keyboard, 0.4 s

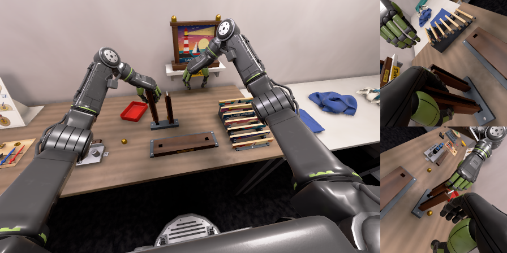R 27 304 526, -2 99 14, -98 0 -18, 48, tips 15 16 124, 21 78 125, 4 78 125, -12 79 122, -28 81 110. L -184 366 495, -2 99 14, -98 0 -18, 24, tips 15 -27 124, 21 -66 125, 4 -66 125, -12 -61 122, -28 -63 110. Base. Camera 553, 0 74 67, 100 0 0

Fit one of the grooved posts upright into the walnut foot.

L> d3 r9 s9 q5 x15
